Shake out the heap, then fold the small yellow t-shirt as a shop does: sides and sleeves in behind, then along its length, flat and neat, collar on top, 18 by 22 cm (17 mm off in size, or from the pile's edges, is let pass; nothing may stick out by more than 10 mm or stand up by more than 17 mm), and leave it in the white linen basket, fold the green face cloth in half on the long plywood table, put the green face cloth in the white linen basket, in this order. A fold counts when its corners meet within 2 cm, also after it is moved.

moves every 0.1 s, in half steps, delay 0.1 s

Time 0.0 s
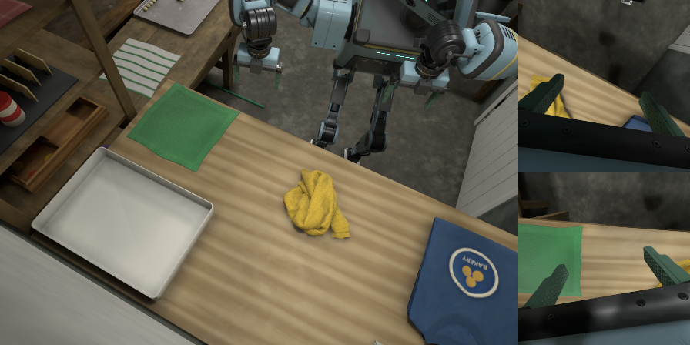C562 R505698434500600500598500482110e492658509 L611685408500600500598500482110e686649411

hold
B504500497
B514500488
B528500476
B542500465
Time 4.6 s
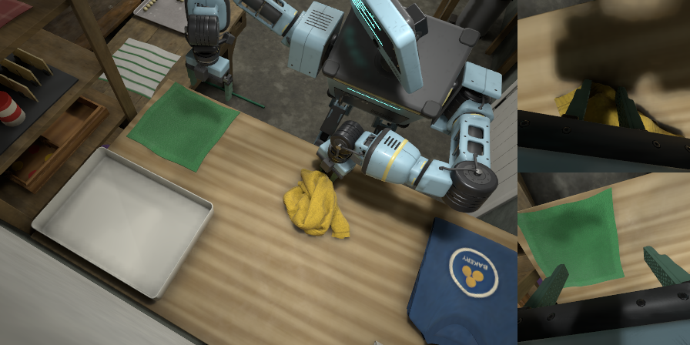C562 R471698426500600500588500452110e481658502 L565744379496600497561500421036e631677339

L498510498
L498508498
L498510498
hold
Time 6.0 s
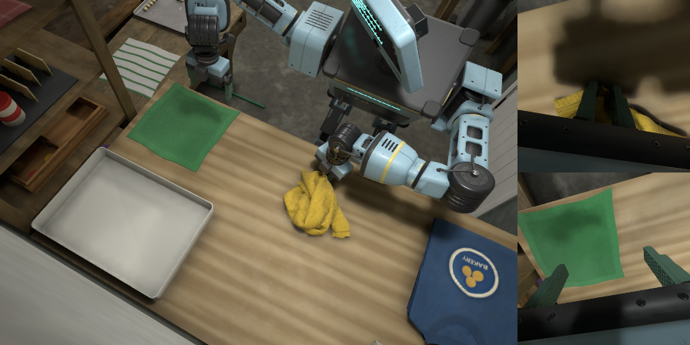C562 R471698426500600500588500452110e481658502 L565746378496600496561500421020e630678339

hold
hold
hold
L500506500502500500495
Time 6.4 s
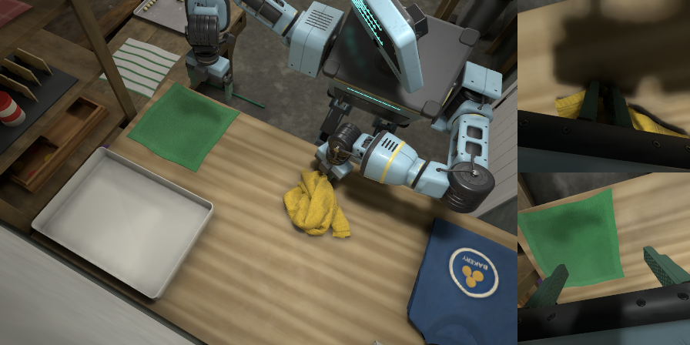C562 R471698426500600500588500452110e481658502 L564746378496600496561499421016e630678339

hold
L500506500502500500497
hold
L500506500500500500497
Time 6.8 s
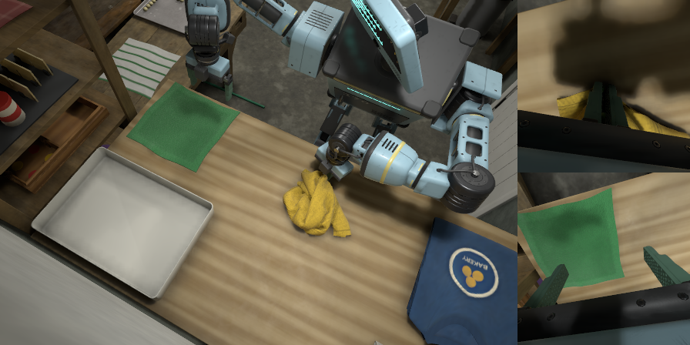C562 R471698426500600500588500452110e481658502 L564746378496600497561500421007e630678339

Le500496502
hold
hold
hold
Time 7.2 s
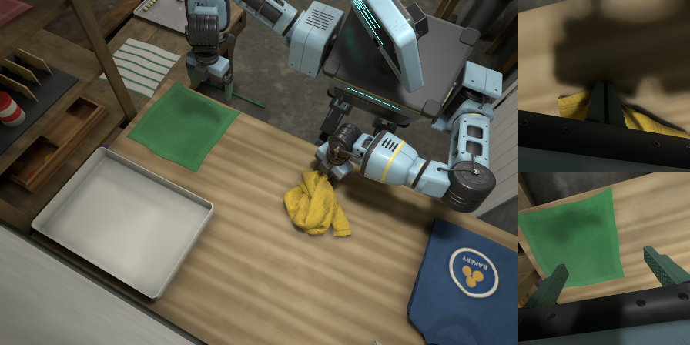C562 R471698426500600500588500452110e481658502 L564746378496600496561500421003e630677340

L502506500500500500490
hold
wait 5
R500498500 L500504500
R500490500e502488502 L500494500e502514496
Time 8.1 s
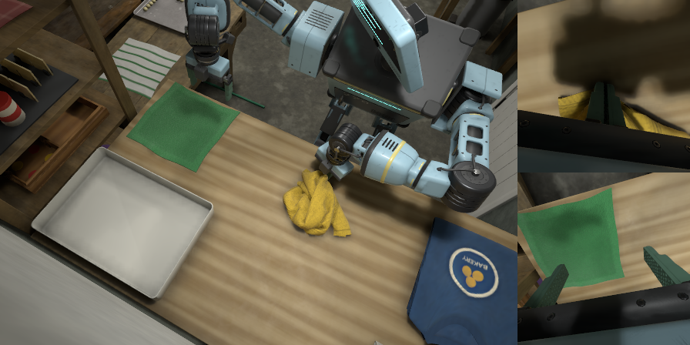C562 R471698426500600500588500452110e481658502 L564746378495600496561500421003e630677339

R500478500e504474502 L500482500e504516496
R500466500e506460502 L500470500e506504498
R500458500e506452502 L500458500e506492500
R500448500e508446502 L500448500e506482502
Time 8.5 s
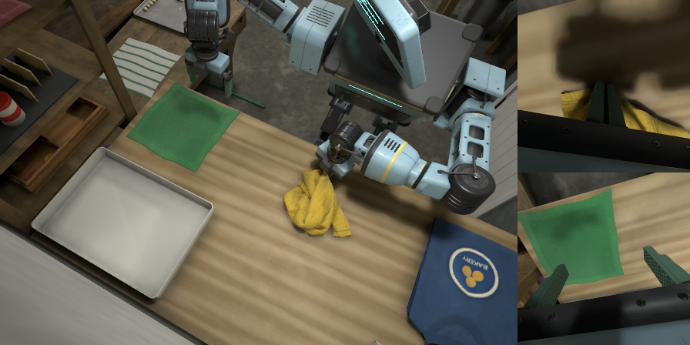C562 R471693426500600500588500452110e481653502 L564742378496600496561500421003e631679339

R500446500e510446502 L500444500e504478504
R500454500498500500500e508454502 L500454500e504478504
R500464500e504460504 L500464500e502478504
R500464502e504458502 L500462500e502476504
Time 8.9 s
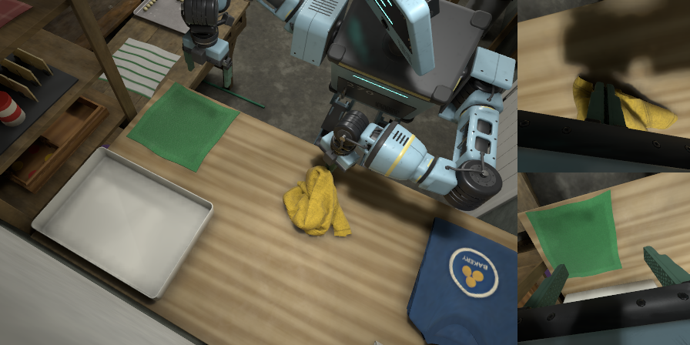C562 R471682426499600499588500453110e483642502 L565731378496600496561500421003e632674340

R500462500e504456500 L500460500e502474504
R502458500e504454500 L500460500e502472506
R500454500e504452500 L500456500e504470506
R500454500e506450502 L500454500498500502500e504468506
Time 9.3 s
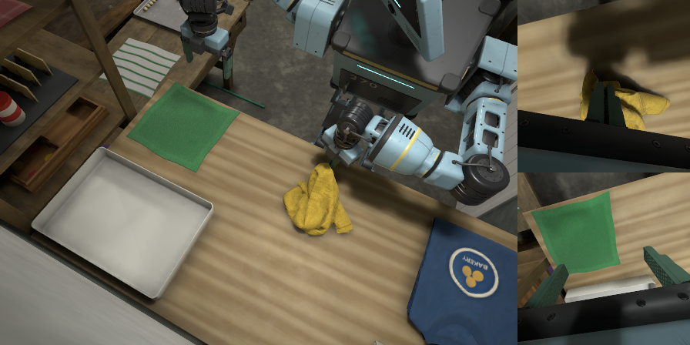C562 R471674426500600499588500453110e484632502 L565722378496600496561500421003e633669341

R500460500e506452502 L500460500e504468506
R500460502500500502500e506452502 L500460500e502468508
R500458502e506452502 L500458500e502468508
R500460500e506452502 L500460500e504468510
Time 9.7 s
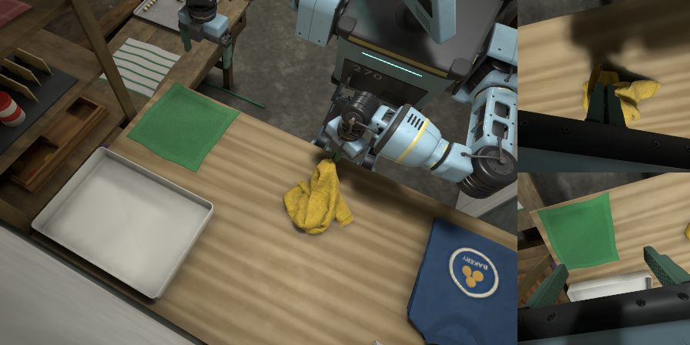C562 R471664427499600499588500453110e485622502 L564713378495600495561499421003e634662342

R500460500e506452502 L500460500e504468510
R500460500e506452502 L500460500e505468512
R500464500e506450502 L500464500e505470514
R500462500e508446502 L500462500e507470516
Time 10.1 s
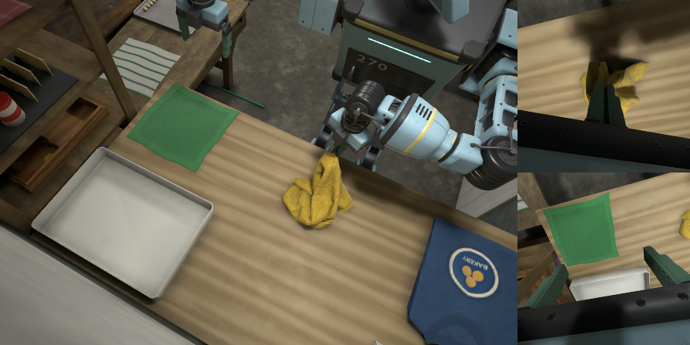C562 R471655427499600499588501453110e487611503 L564704378495600495561500421003e635655344

R500462500e508446500 L500464502e507472518
R500472498e506450498 L500472502e507478520
R498486498502500498500e504460496 L500486500502500498500e507490520
R498500498 L500500500e505508512
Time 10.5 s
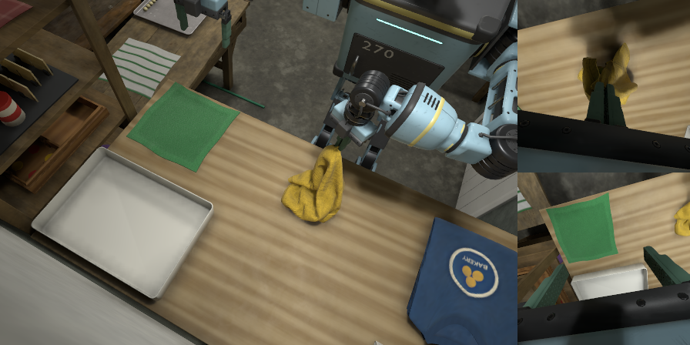C562 R471648426499600499588501453110e488600502 L564697378495600495561500421003e636649348

Le502514504
R500502500
hold
hold
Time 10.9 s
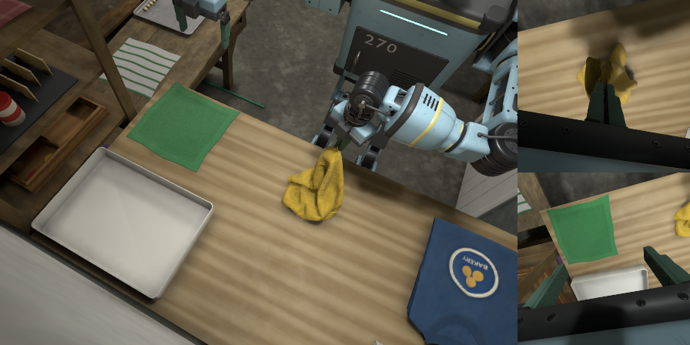C562 R471649426500600500588500453110e488597502 L564697378496600497561500421003e637650349

hold
hold
hold
hold
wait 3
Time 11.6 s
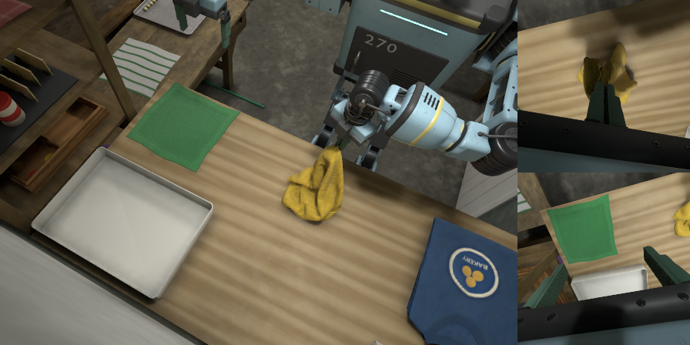C562 R471648426500600500588500453110e488597502 L564697378496600496561500421003e637650349

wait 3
R510504496490492498497 L492462490504496502500
R520510493478482497493 L483424481508492504500
R524512493472476497500 L481406477510490504500
R524512493472476497497 L481412479510488504500
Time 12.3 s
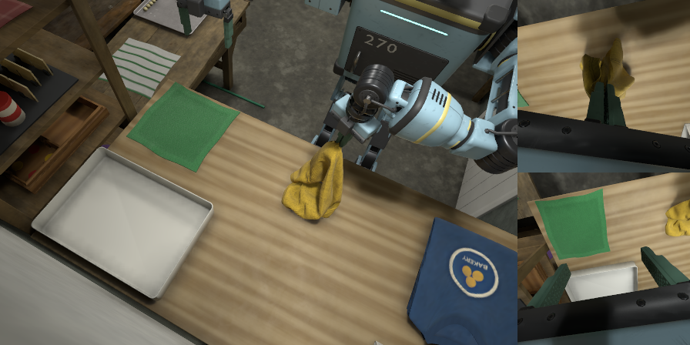C562 R473650425501599490592495461103e487601506 L562686375494600500564504423003e636647349

R524510491474476497500 L481414479508488506500
R524510489474476497497 L483414479508490506500
R524510491472476497500 L485416481508490504500e494446504
R524512491472476495496 L485418485508490504500e498434506
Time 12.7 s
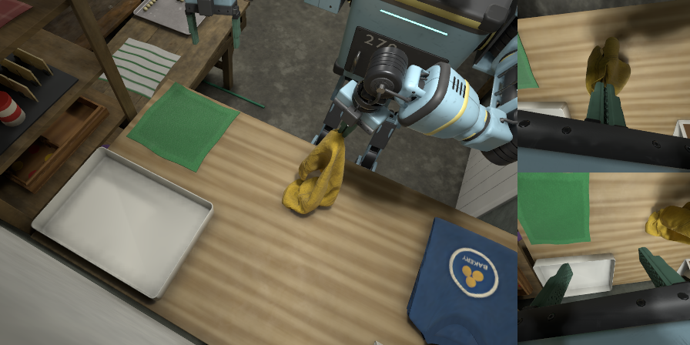C562 R478652423506595471597487480097e484614514 L558668371490599506570511429003e635639350

R524512491474478495500 L487422487508490506500e500440508
R524510491474478497497 L487422489508488506500
R524510491474476497500 L491426488508488506500
R524512491474476497497 L492428490506490508500
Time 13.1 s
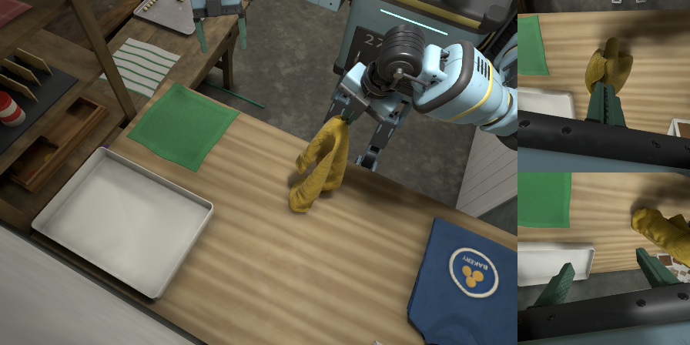C562 R483655421515587454599483500090e481632518 L556651368486598512575518436003e634626352

R524510491472476497500 L492428490504492508500
R524510491472478497496 L492430492504492508500
R524510493474478497500 L494432492504490508500
R524510493474476497497 L494432492504490508500e503456514
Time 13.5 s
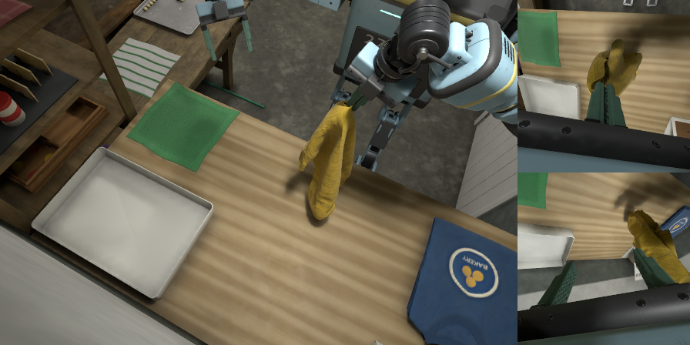C562 R488657420526576441596483520083e481655517 L554636366480597514578525442003e633620354

R524510491474476497500 L494434492506490508500e503454516
R522512491474476495497 L496434494506490508500
R522510491472478495500 L496434496504490508500
R524512491474478497496 L496440494504490508500
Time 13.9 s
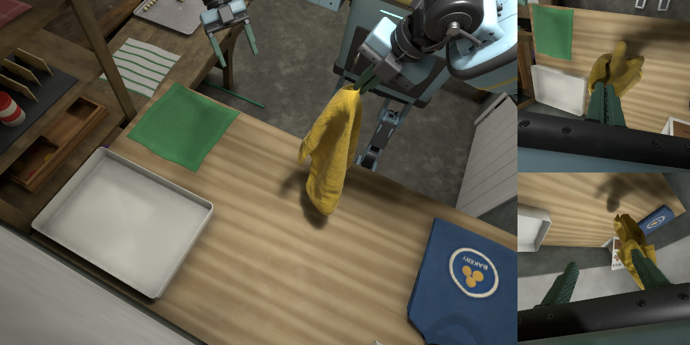C562 R493660418539563433591487540077e484671514 L553621365473595517580531449003e633611357

R524510493474476497500 L496442496504492508500
R524510491474476497497 L500446498504492508500
R522512491474478497500 L500468500
R522510493474478497500 L500488500502498502500
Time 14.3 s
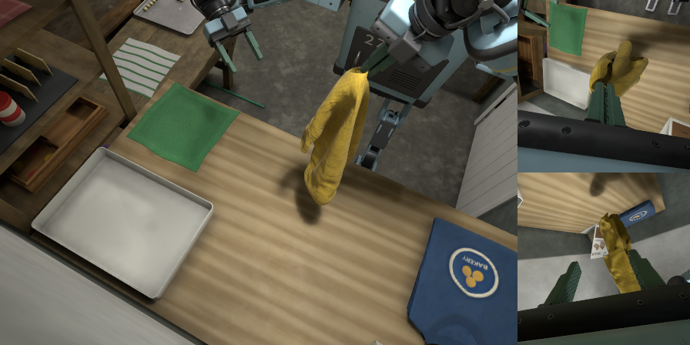C562 R498663416552548429582495557070e490684511 L552609364467593518581537455003e632605361

R514506495484486499500
R504502498
hold
hold
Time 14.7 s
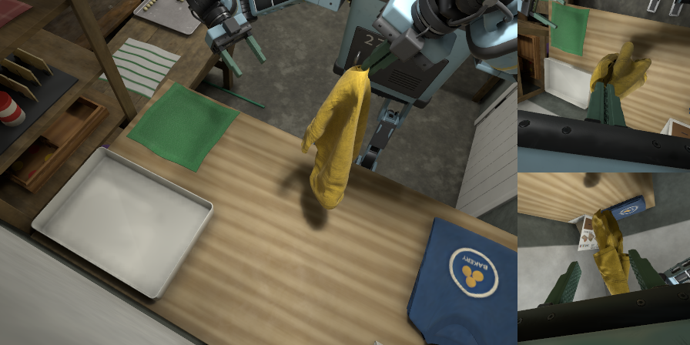C562 R500664415558541430577500564070e493690508 L552609364467593519581538456003e632604361

hold
hold
hold
hold
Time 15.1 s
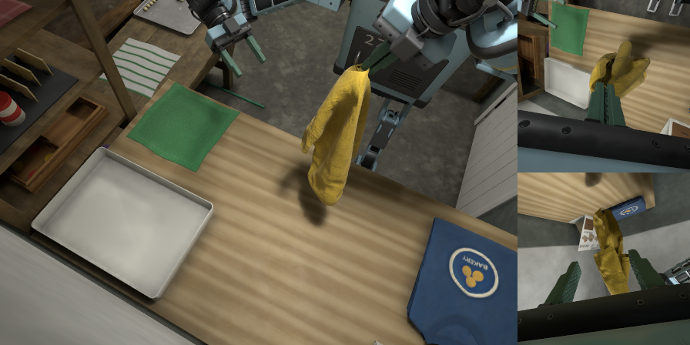C562 R500664415558541430577500564070e493690508 L552609364467593519581538456003e632604361

hold
hold
hold
hold
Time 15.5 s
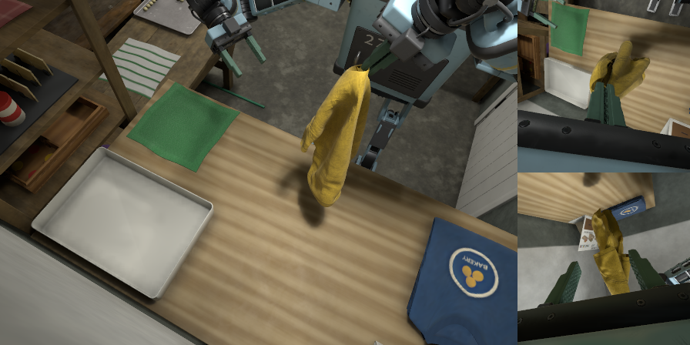C562 R500664415558541430577500564070e493690508 L552609364467593519581538456003e632604361

hold
hold
hold
hold
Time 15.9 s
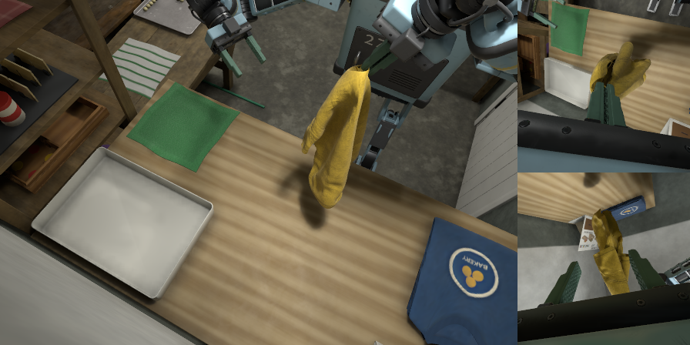C562 R500664415558541430577500564070e493690508 L552609364467593518581538456003e632604361

hold
hold
hold
hold
R517488477498504498497 L500506492500486500500
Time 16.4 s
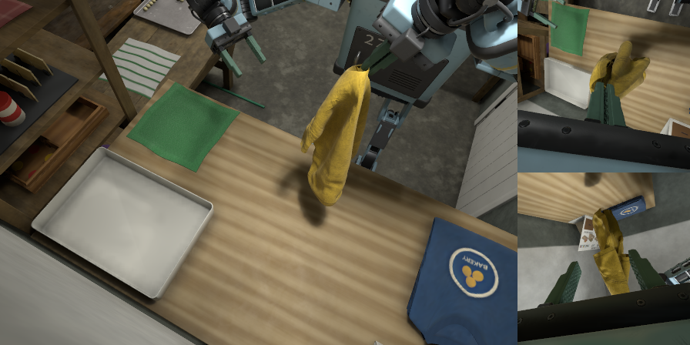C562 R500664415558541430577500564070e493690508 L552609364467593518581538456003e632604361

R536478454498510498493 L499512484500472500500
R544472444498512498500 L503516478500468500500
R544472444496512498496 L503516478500468502500
R542472444496510496500 L501516480500468502500e524498489
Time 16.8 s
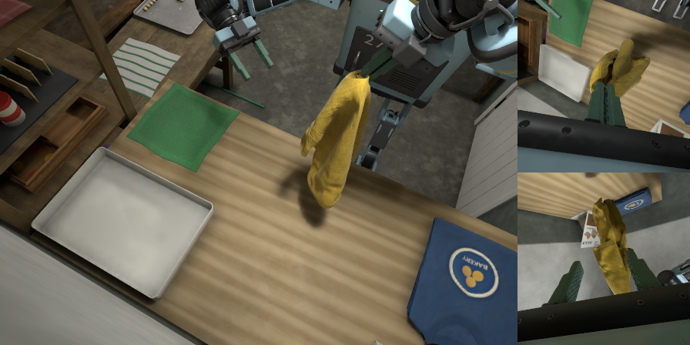C562 R506660407554540426581500559063e490688505 L552611362465593513587538469003e634605359

R542472444496512496497 L499516482500468500500e520496493
R542472444496512498500 L501514482500468500500e512498493
R542474444496512498496 L501518482500468500500
R540472444496512498500 L501514480500468500500
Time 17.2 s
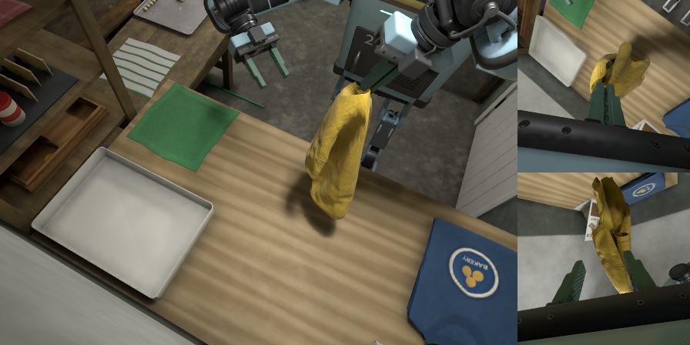C562 R515655395548537421585500552056e486685496 L553615357462593504592538491003e638606357

R542472444496512498497 L501516480500468500500
R542472444496512498500 L501516480500468500500
R542472444496512498497 L501516482500468500500
R542472444498510498500 L501516480500468500500
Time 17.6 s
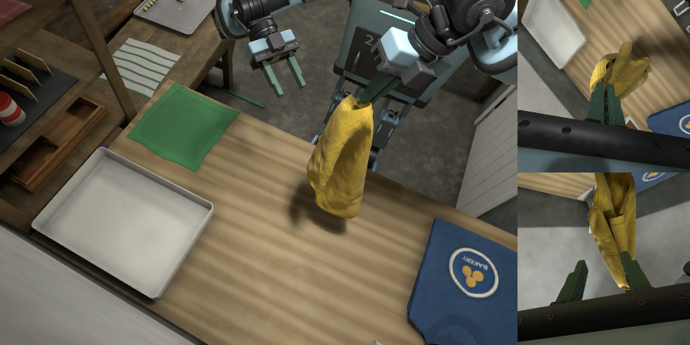C562 R523649382541534416590500544049e484682482 L553618353462593495592538513003e640606356

R542472446498510498496 L501516482498470500500
R540474446496512498500 L502510490498482500500
R538476448496512498500 L500502498500494500500
R525484467 L500498500
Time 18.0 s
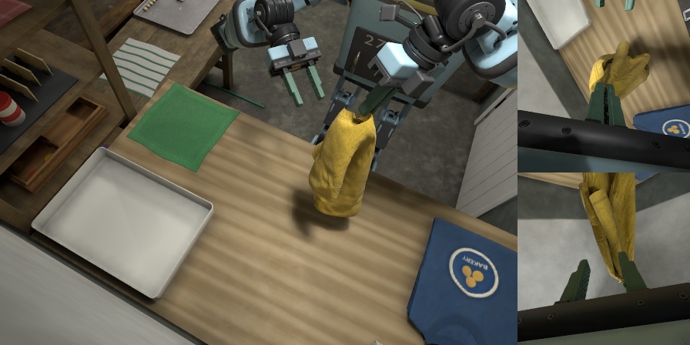C562 R532643370535532412593500537042e486680465 L553621350464592487587538531003e641607356

hold
hold
hold
hold
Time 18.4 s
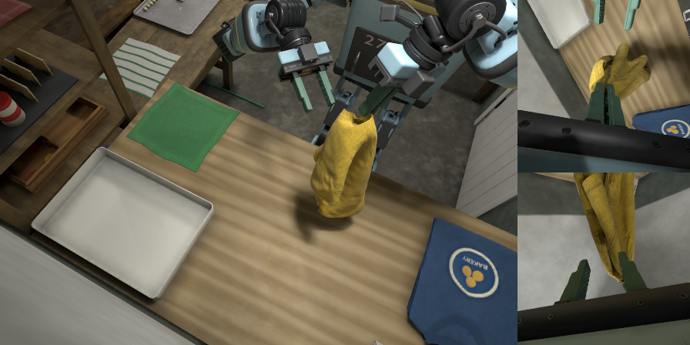C562 R535641366532531411594500534042e488680458 L553621350464593488587538531003e640607356

hold
hold
hold
hold
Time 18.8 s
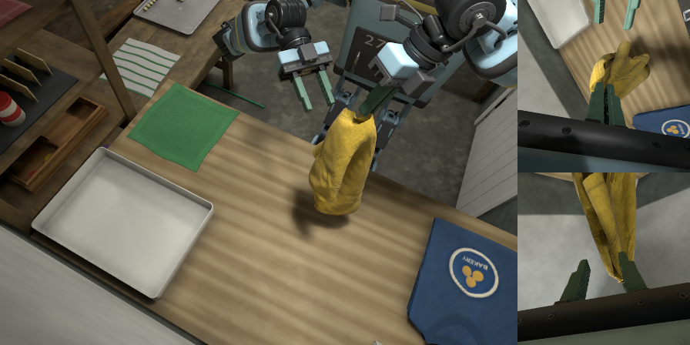C562 R535641366532531411594500534042e488680458 L553621350464593488587538531003e640607356

hold
hold
hold
hold
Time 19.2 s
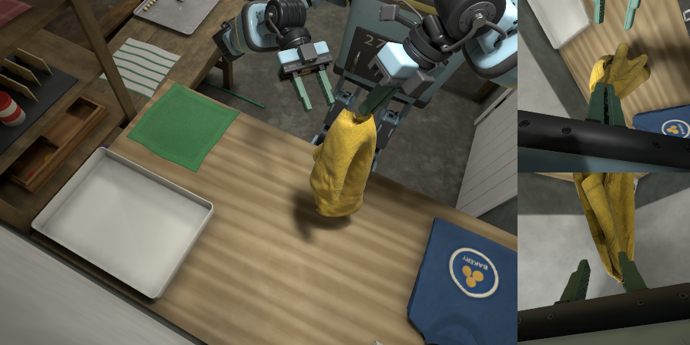C562 R535641366532531411594500534042e488680458 L553621350464593488587538531003e640607356

hold
hold
hold
hold
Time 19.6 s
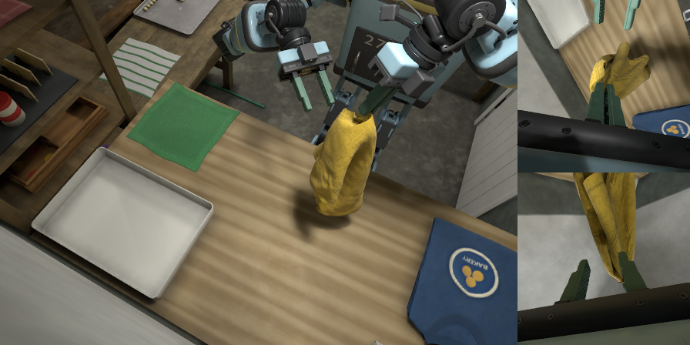C562 R535641366532531411594500534042e488680458 L553621350464593488587538531003e640607356

hold
hold
hold
hold
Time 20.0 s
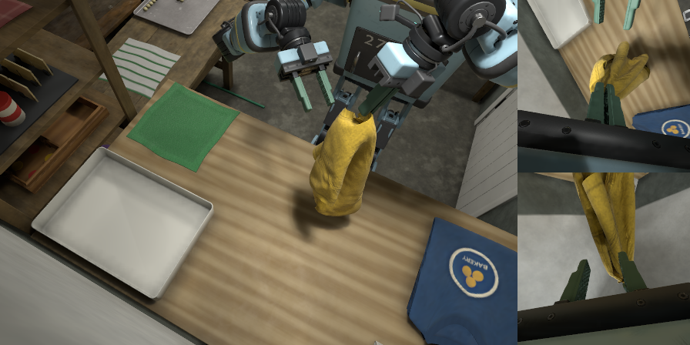C562 R535641366532531411594500534042e488680458 L553621350464593488587538531003e640607356

hold
hold
R505500478494500498495
R512500457488500495490
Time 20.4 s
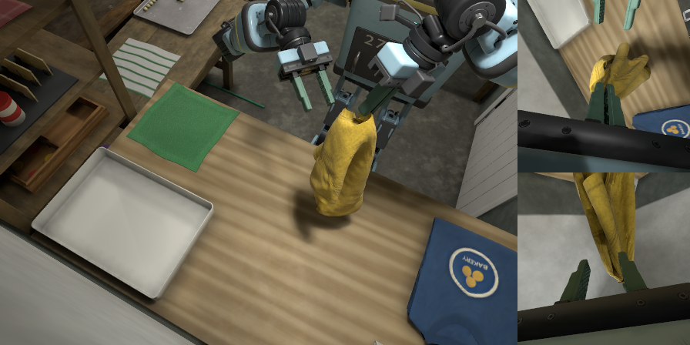C562 R535641365532531410594500534042e488680458 L553621350464593488587538531003e640607356

R516502451488500495500
R514502457488500495500
R510502465490500496500
R511504469494500498500
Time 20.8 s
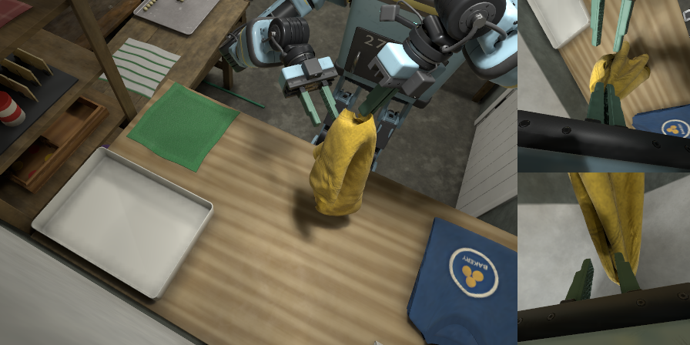C562 R538642355533521408594500534032e492684453 L553621350464593488587538531003e640607356

R511504473496502498500
R509506476
R507508480498500498500
R505508484
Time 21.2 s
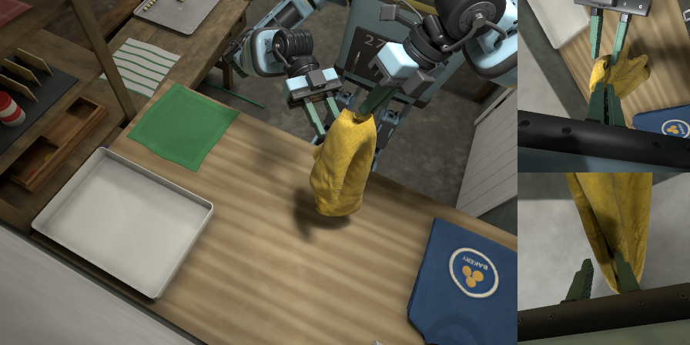C562 R540643350533519407594499533032e496686449 L553621350464593487587538531003e640607356

R504506492498500500500
hold
R500500500
hold
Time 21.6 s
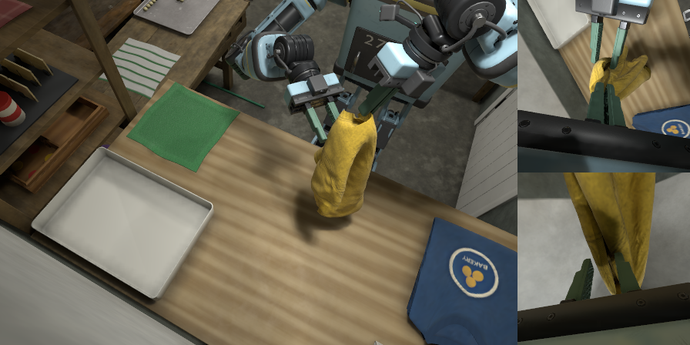C562 R541644348533517407594500534032e497687448 L553621350464593488587538531003e640607356

hold
hold
hold
hold
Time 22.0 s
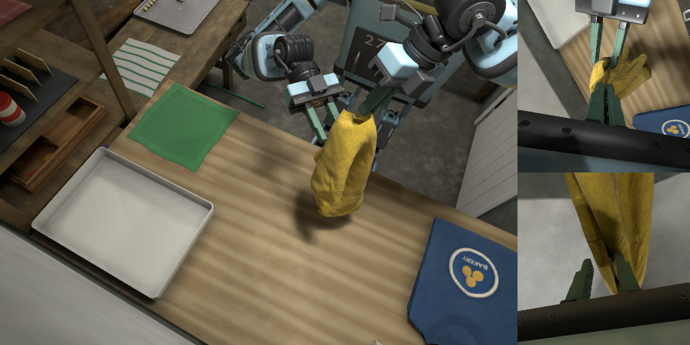C562 R541644348533518407594500534032e497687448 L553621350464593488587538531003e640607356

hold
hold
hold
hold
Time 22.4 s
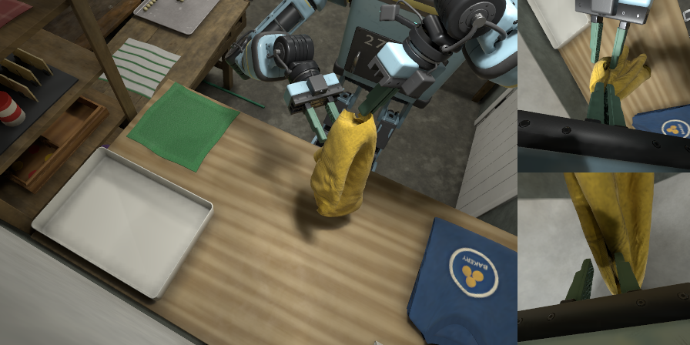C562 R541644348533518407594500534032e497687448 L553621350464593488587538531003e640607356

hold
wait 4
R500500500500500500492
hold
hold
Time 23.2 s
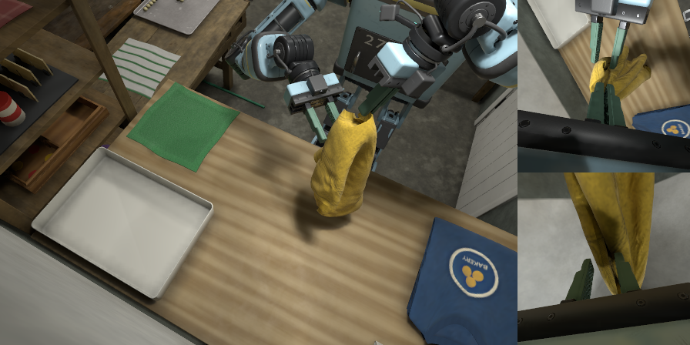C562 R541644348533518407594500534025e497687448 L553621350464593488587538531003e640607356

hold
R500500498500500500492
hold
hold
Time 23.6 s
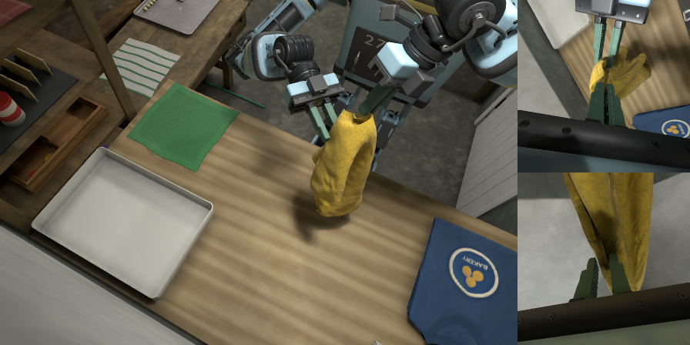C562 R541644348533518407594500534016e497687448 L553621350464593488587538531003e640607356

hold
R500500500500500500493
hold
R500500498
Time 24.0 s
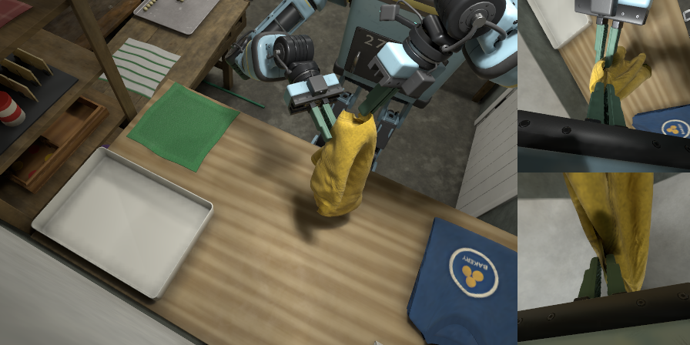C562 R541644348533518407594500534008e497687448 L553621350464593488587538531003e640607356

hold
hold
R500500500500500500495
hold
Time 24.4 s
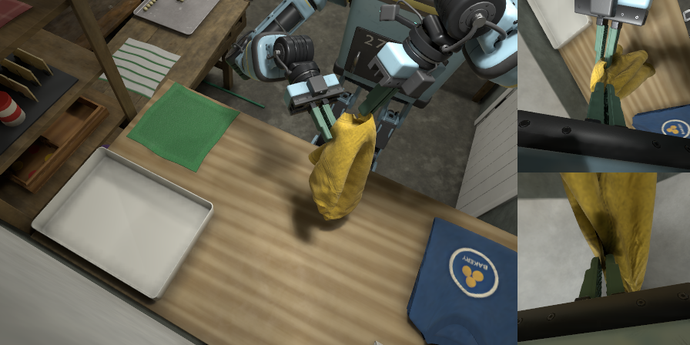C562 R541644347533518407594500534008e497687448 L553621350464593488587538531003e640607356

hold
hold
hold
hold
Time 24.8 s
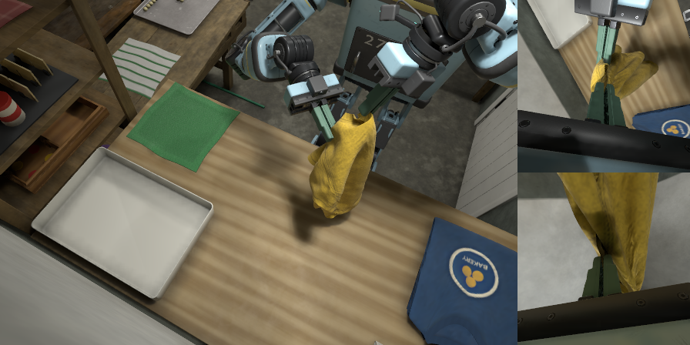C562 R541644347533518407594500534002e497687448 L553621350464593488587538531003e640607356

hold
hold
hold
hold
